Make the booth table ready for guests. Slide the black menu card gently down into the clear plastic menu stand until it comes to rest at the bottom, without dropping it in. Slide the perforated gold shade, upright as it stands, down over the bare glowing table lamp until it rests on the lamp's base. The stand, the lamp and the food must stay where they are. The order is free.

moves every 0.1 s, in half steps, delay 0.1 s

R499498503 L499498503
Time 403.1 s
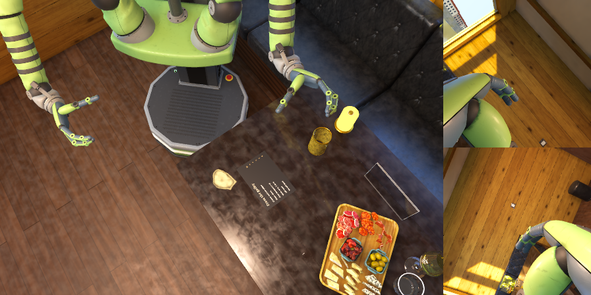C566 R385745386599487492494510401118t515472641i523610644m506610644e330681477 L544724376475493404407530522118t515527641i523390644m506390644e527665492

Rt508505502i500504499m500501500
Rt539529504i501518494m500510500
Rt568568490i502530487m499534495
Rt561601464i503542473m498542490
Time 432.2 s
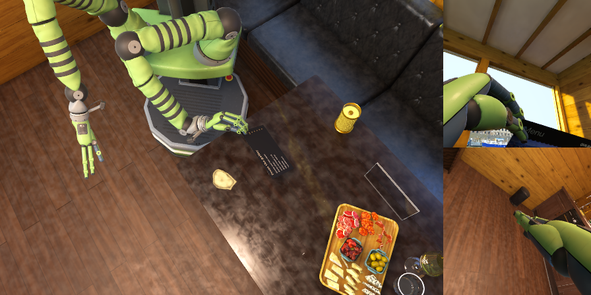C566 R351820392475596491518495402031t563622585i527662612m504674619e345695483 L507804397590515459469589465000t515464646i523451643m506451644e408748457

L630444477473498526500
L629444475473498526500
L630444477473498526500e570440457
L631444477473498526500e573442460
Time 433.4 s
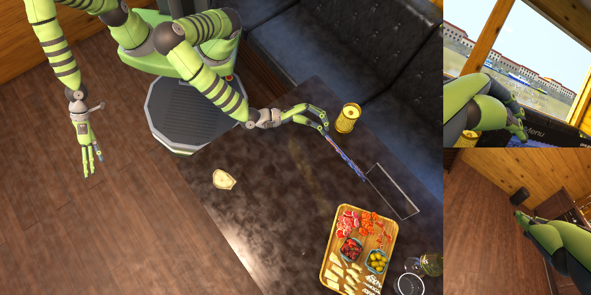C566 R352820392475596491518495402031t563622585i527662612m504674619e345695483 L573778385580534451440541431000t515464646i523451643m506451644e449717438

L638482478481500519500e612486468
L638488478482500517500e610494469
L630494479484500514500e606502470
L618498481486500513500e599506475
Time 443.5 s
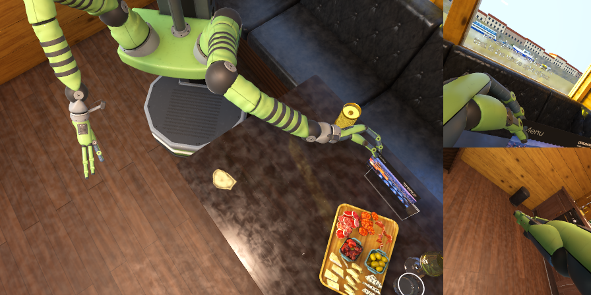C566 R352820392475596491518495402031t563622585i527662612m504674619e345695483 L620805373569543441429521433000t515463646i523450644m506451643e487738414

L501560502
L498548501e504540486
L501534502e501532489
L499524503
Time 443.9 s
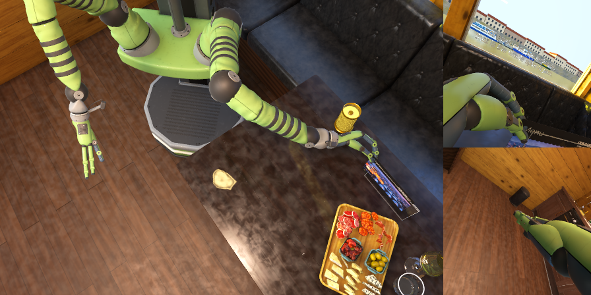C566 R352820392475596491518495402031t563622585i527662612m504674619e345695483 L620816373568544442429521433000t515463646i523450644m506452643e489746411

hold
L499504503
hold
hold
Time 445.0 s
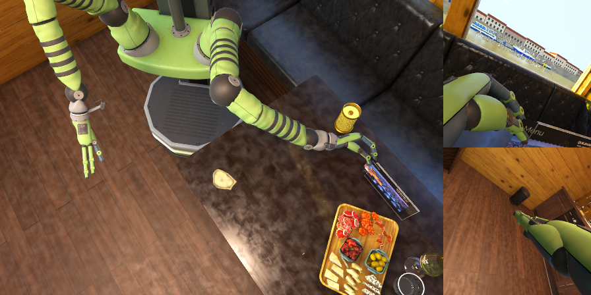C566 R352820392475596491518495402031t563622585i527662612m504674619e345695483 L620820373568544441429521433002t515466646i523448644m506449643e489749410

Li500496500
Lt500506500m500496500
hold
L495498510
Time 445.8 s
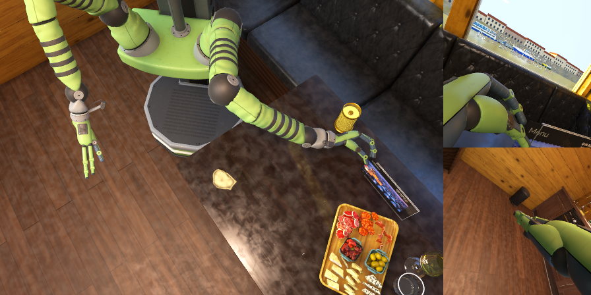C566 R352820392475596491518495402031t563622585i527662612m504674619e345695483 L618820376568544441429521433018t515475647i523443644m506442643e488748411

L520498510
L520500489
L518498477
L518498477
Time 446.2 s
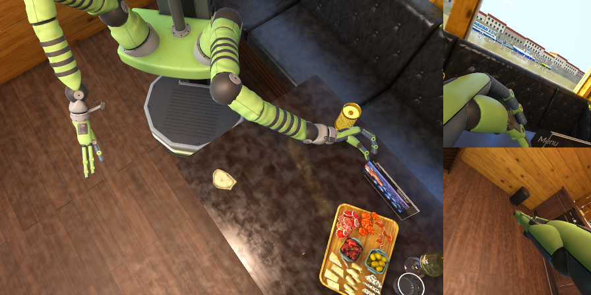C566 R352820392475596491518495402031t563622585i527662612m504674619e345695483 L621820379568544441429521433018t515476647i523443644m506442643e490747411

L516496478e506518494
L511496484
hold
hold
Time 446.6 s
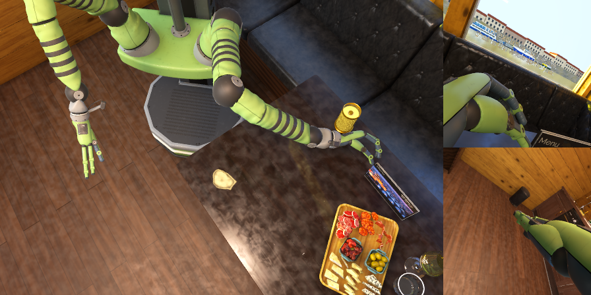C566 R352820392475596491518495402031t563622585i527662612m504674619e345694483 L624820375568544441429521433018t515476647i523443644m506442643e491750410

hold
L491484516t500504500i500497500m500497500
L480470528t500509500i500491500m500491500
L464446544t500514499i500486500m500486500
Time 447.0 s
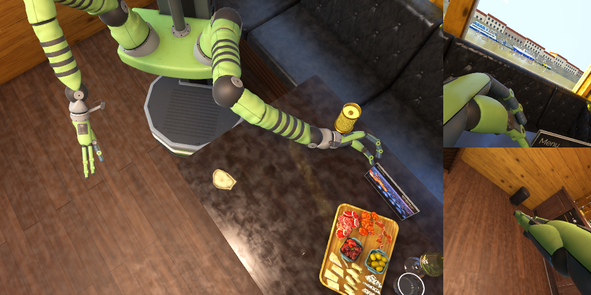C566 R352820392475596491518495402031t563622585i527662612m504674619e345695483 L623819375568544441429521433022t515478647i523441644m506440643e491750410

L452430550t500517498i500484500m500484500
L443420551t500514498i500487500m500487500
L441420545t500509499
L446426539e444434540
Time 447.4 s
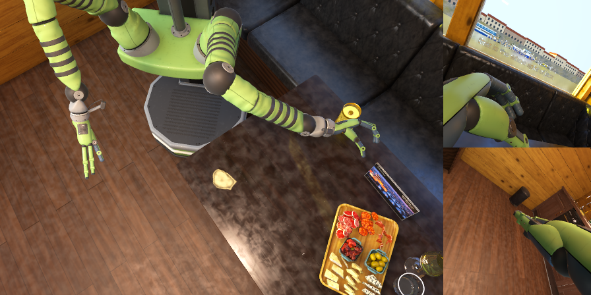C566 R352820392475596491518495402031t563622585i527662612m504674619e345694483 L615807383568544441429521433058t515495646i523422644m506422643e485738415

L455436534
L463448527
L471458520
L482472515
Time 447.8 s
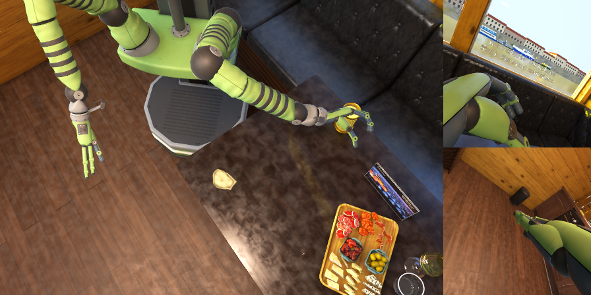C566 R352820392475596491518495402031t563622585i527662612m504674619e345695483 L607797388568544441429521433062t515498645i523421644m506420643e476727421

hold
hold
hold
hold
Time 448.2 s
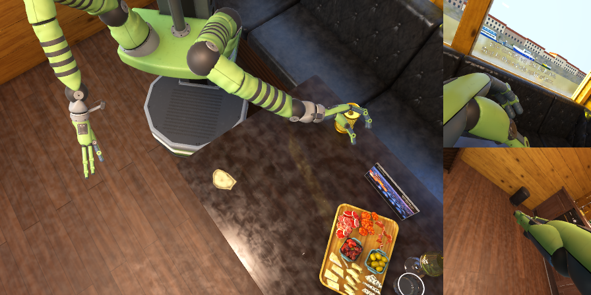C566 R352820392475596491518495402031t563622585i527662612m504674619e345695483 L606795389568544441429521433062t515498645i523421644m506420643e474724424

hold
hold
hold
hold
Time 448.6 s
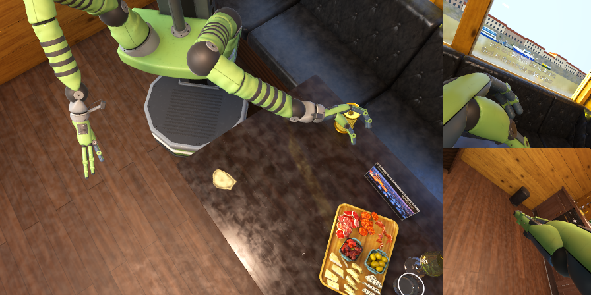C566 R352820392475596491518495402031t563622585i527662612m504674619e345695483 L606795389568544441429521433062t515498645i523421644m506420643e474724424

hold
hold
hold
hold
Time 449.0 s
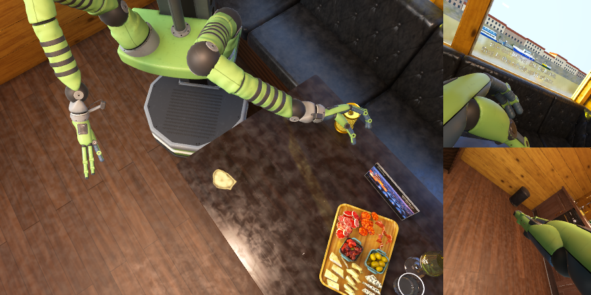C566 R352820392475596491518495402031t563622585i527662612m504674619e345695483 L606795389568544441429521433062t515498645i523421644m506420643e474724424

done
